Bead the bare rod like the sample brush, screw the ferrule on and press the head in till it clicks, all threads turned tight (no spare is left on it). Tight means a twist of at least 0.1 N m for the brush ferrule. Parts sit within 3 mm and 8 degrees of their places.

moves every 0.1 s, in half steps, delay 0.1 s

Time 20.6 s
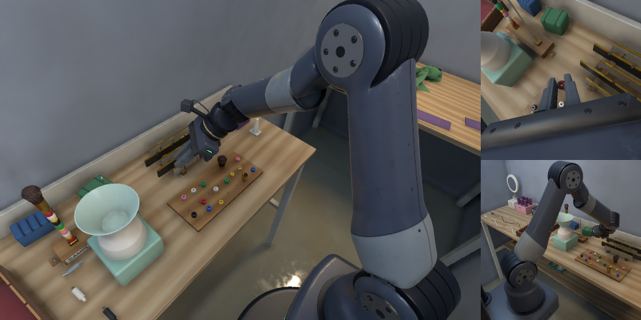C547 R469635369436574483474500597013e542532328

R426456454500462500500
R426458454498462501500
R424464453498462501500
R426466454501464502500
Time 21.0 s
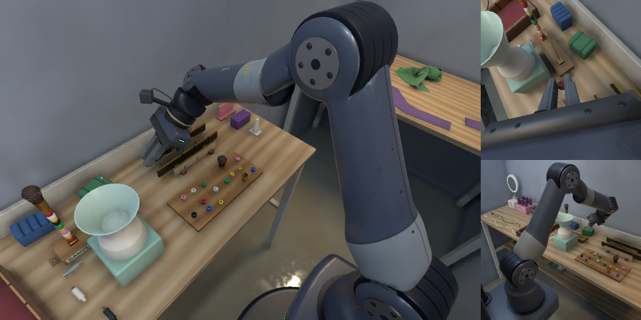C547 R453625359444575465447501585014e533535327

R439476462501470502500
R458486472498478501500
R479494486498490501500
R495496494
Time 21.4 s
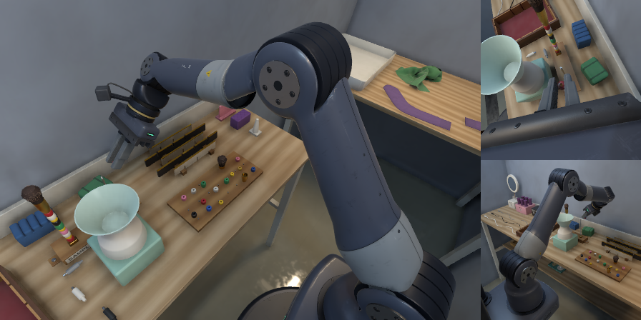C547 R439621351453575453429500571014e524542327

hold
R503498500
hold
hold
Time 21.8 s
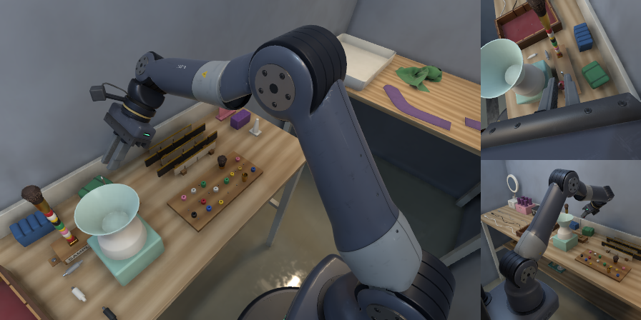C547 R438620351453574452428500570014e523542326

hold
R503496500
hold
R504498499
hold
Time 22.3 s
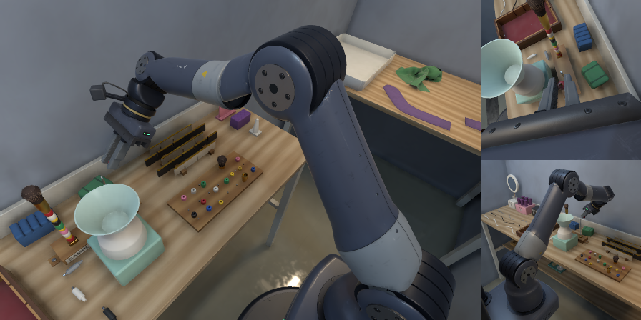C547 R438620351453574452429500570014e523542327

R503498500
R495500494
R482502481500498500500
R476506473
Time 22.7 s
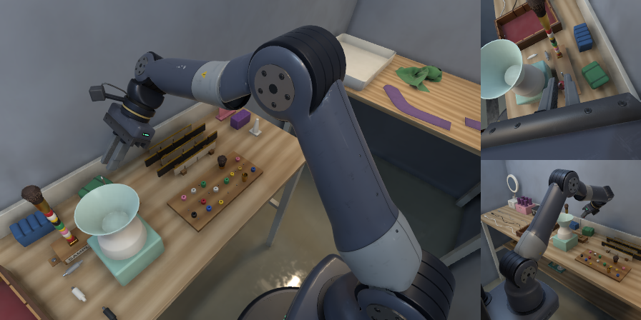C547 R437620350453574452428500570014e523542326

R477508475
R485510484
R495512494
R502514499
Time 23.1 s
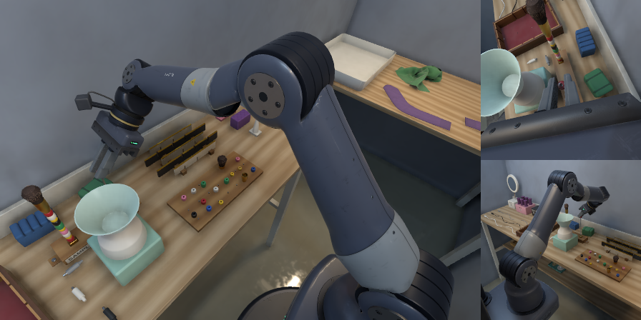C547 R432623346454574452428500569014e520544325

R503516500
R502528499
R502548499
R502570499
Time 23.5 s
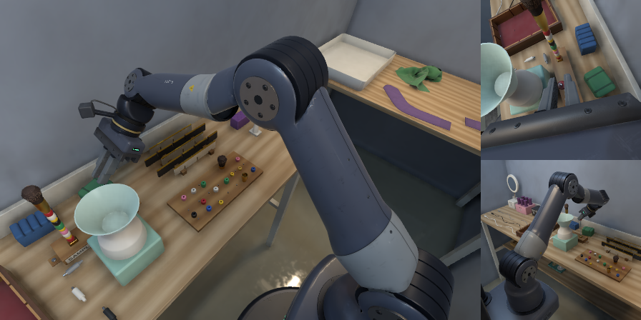C547 R432628345454574452428500569014e519546326

R503584500
R503588500
R503584500
R503570500
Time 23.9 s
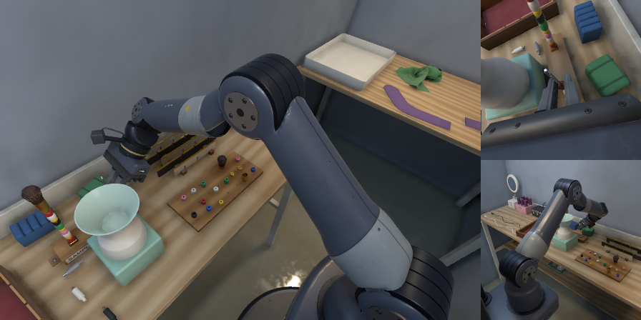C547 R432647345454574451428500569014e514553329

R503550500
R500526500500502500511
R500510500
hold
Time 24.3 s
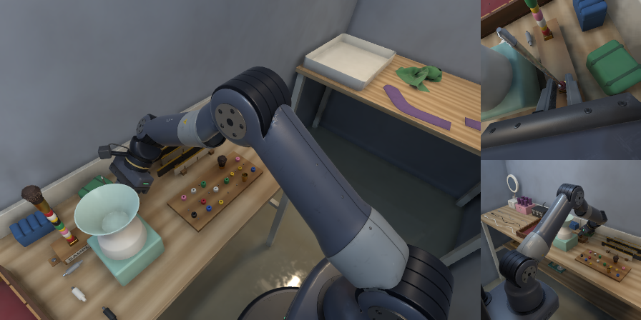C547 R432657346453574452428500570023e511560332

hold
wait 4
R503496498
hold
R502498499
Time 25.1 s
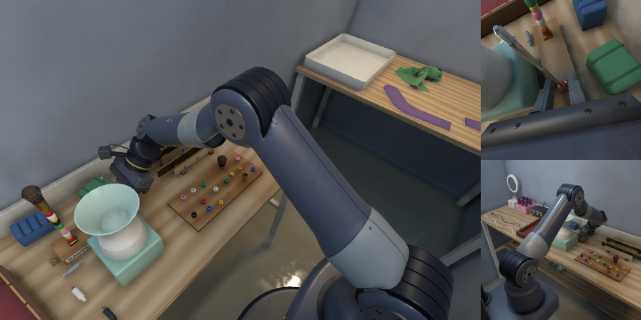C547 R432657345453574452428501570025e511560332

hold
hold
R517484515
R536468533501500502496
R559460545501506502500
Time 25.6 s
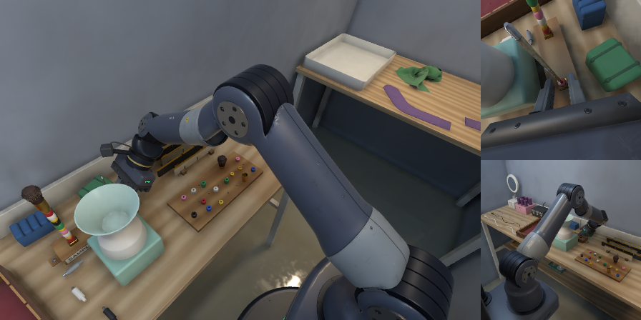C547 R434655347453574452428500570025e512559332

R576462547500514500500
R590470543500518500500
R597482538500520500500
R601490534499520498500
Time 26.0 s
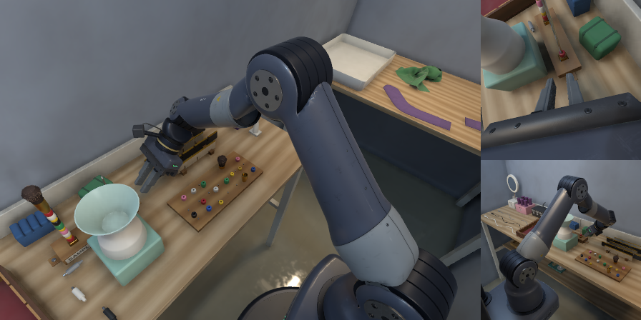C547 R452648357448574457436500577021e523549334

R601492534500520497500
R600494533502520499500
R601496534500520500500
R600500536500520500500
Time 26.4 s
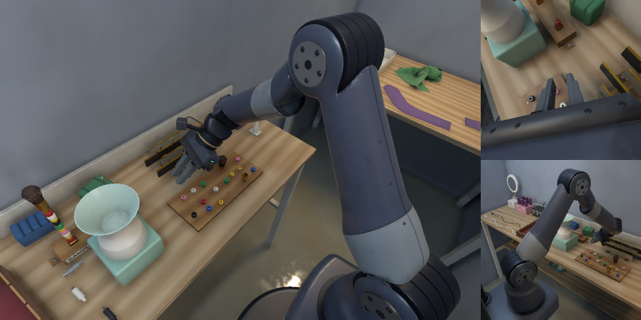C547 R474646364442574466449500586021e537540336

R601502537502520499500
R599502539500518497500
R599502541499520498500
R596506544500520500500
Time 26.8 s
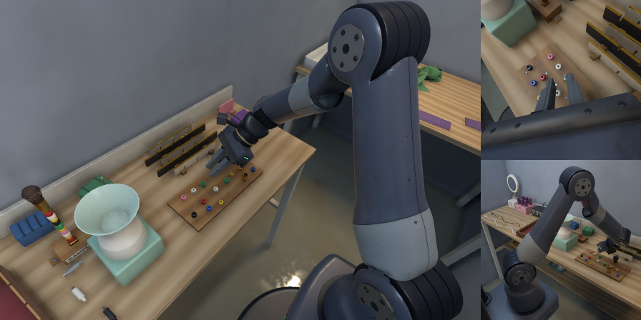C547 R496647373438574475463500593021e550536338

R594510548502520499500
R590512556500520497500
R582514558500518500500
R561514554500516500500
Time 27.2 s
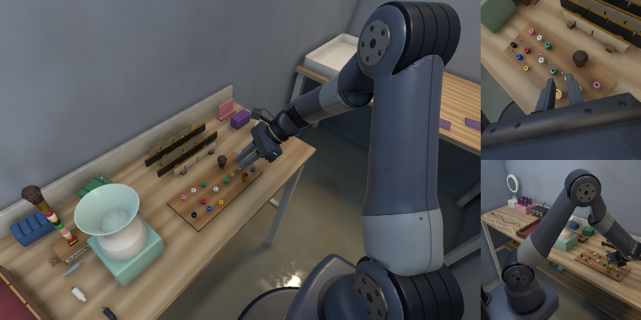C547 R516649384435575485478500598021e561536342

R540510545502512499500
R519506524
R505500506500502500500
hold
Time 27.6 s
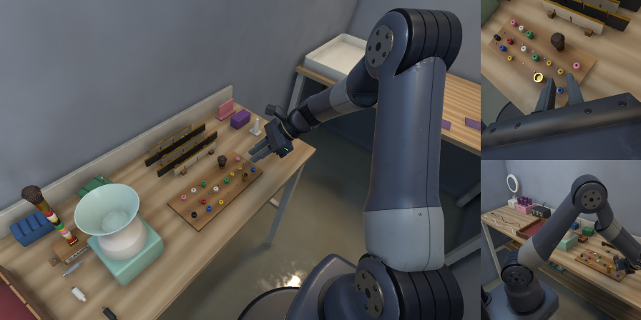C547 R524651392434575490485500599021e567539346

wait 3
R499500498
hold
R499500498
hold
hold
R477512493
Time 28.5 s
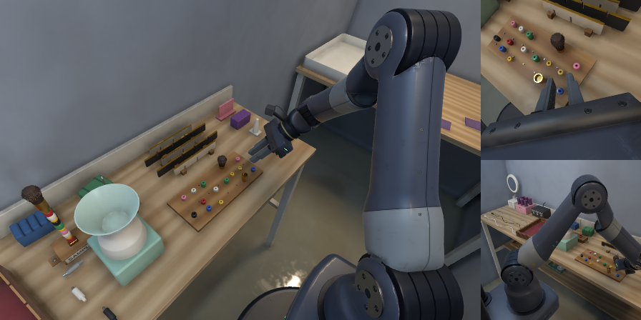C547 R524651392434575490485500599021e567539346

R456528489
R454540488
R468542492
R483534495
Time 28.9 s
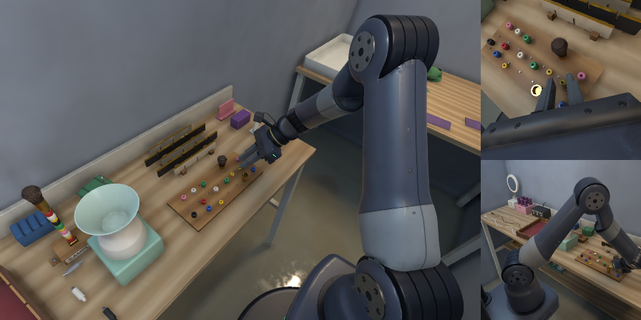C547 R516658390434575490485500599021e562542348

R493522498502500499488
R500510500
R502504499
hold
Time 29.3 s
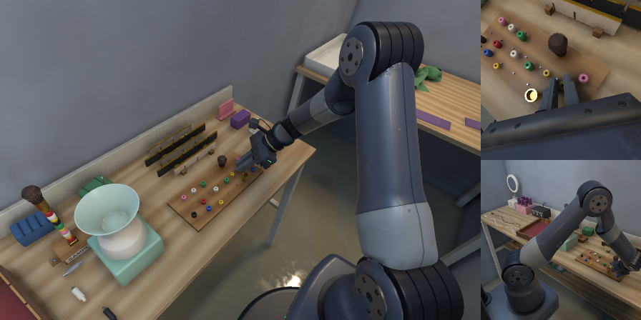C547 R514662390435575490485500599012e560546351

hold
R500474497500500500495
R496446495500496500504
R482422486500488500500
R461414477500480500500
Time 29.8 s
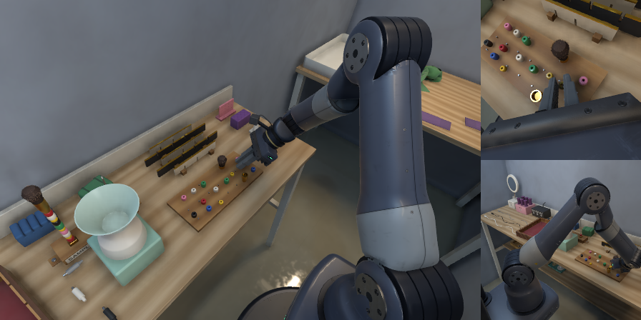C547 R514656390435575490484499599012e560542348

R441418468500474500500
R428432460498474501500
R420444457498474501500
R416452455500476500500
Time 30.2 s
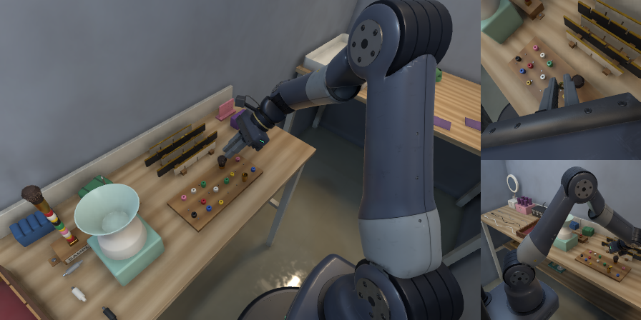C547 R502639383438575478467500594012e556535339

R414460453500476500500
R410462451498474501500
R411468453498476501500
R410472451500476503500
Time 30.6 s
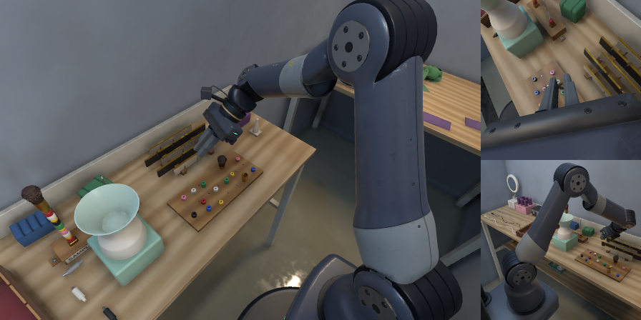C547 R482630374443575467450500586012e547534333

R410474451500476503500
R409476452500474500500
R409480452500474500500
R410482451498476501500
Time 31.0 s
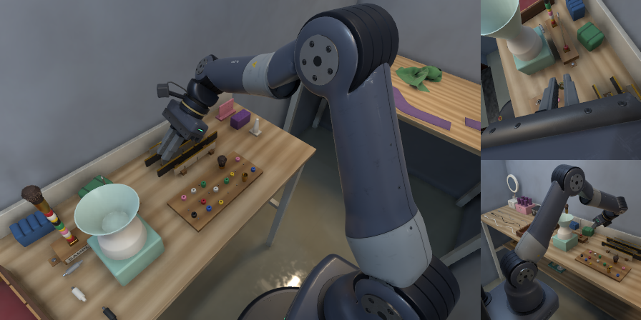C547 R462625363451575456434500575012e536537331

R410484451500476503500
R414486453501478502500
R430490463500482500500
R450492473498486501500
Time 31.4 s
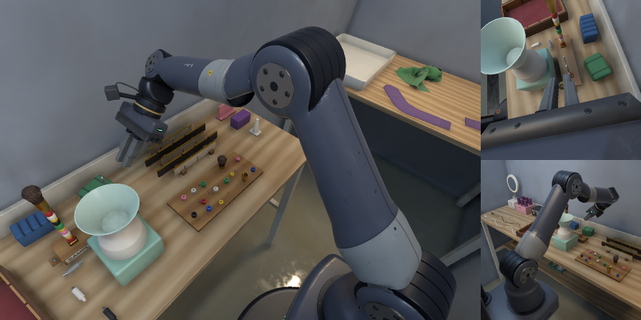C547 R442622353459575448421500562012e523545329

R476496486
R493498495
hold
R503498500
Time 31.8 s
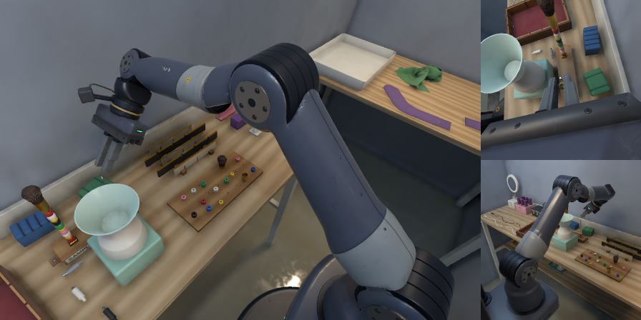C547 R435621349462575445418500557012e518549329

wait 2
R504498502
hold
R504496502
hold
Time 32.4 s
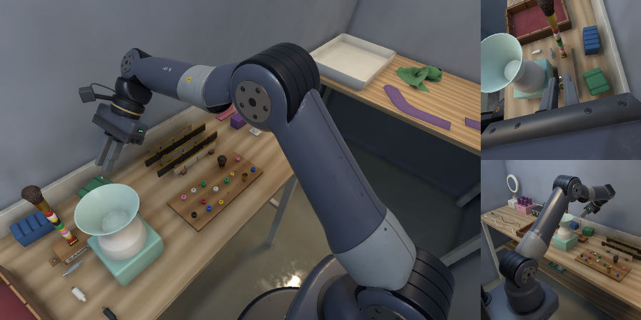C547 R435621350462575445418500557012e518549329

hold
hold
R494502482
R488506469
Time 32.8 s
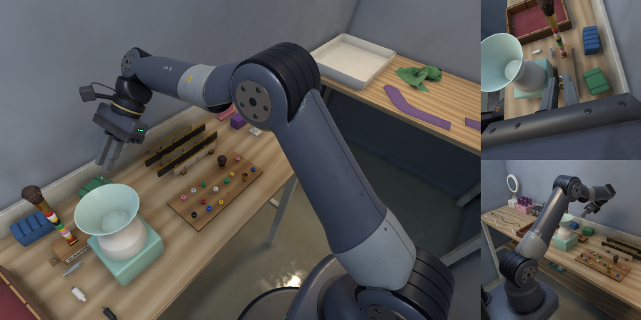C547 R435621350462575445418500557012e518549329

R489510473
R497512490
R500514497
R502516499
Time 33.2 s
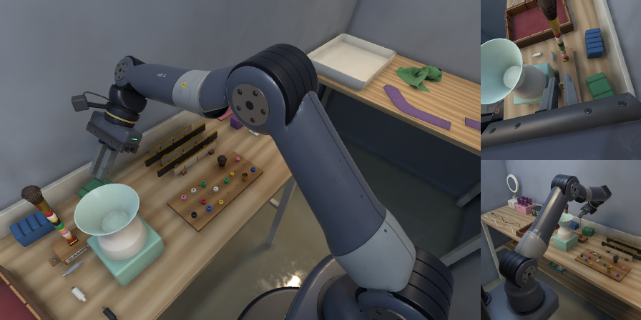C547 R433623345462575445418500557012e517549327

R502528499
R503542500
R501564502
R503582500
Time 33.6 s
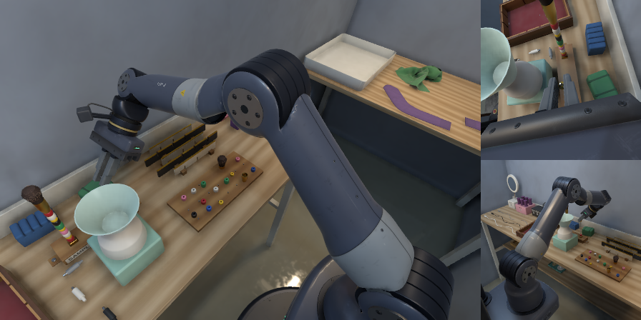C547 R432631345462575445418500557012e515551328

R503586500
R503580500
R503564500
R501542502502500499511
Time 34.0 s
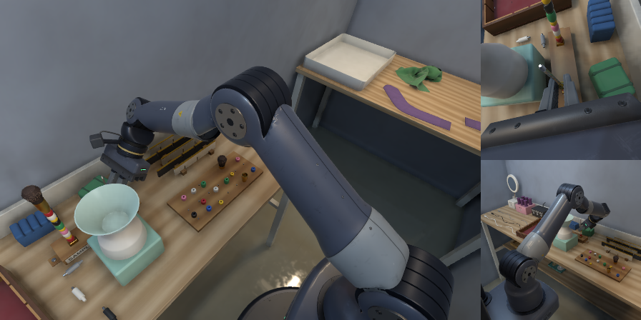C547 R433650345462575445418500557012e511560332

R501518502
R502504499
hold
hold
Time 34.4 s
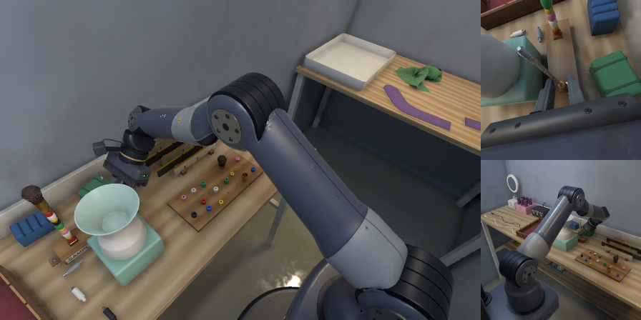C547 R433654345463575445418500557023e510563333

hold
R512484516
R527470534
R546462548501508502500
R561464554500514500500
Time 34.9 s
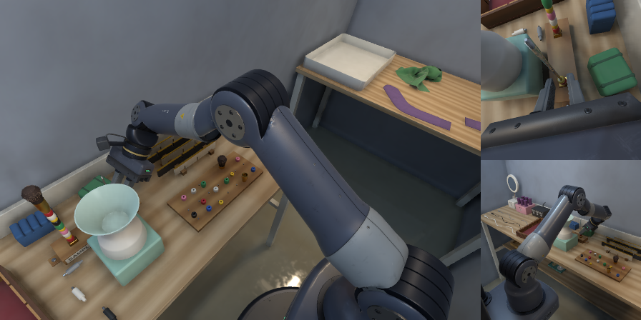C547 R435651349463575445418500557023e512561334

R577478549498520501500
R589494539498522501500
R595504532500524500500
R594508528502524499500
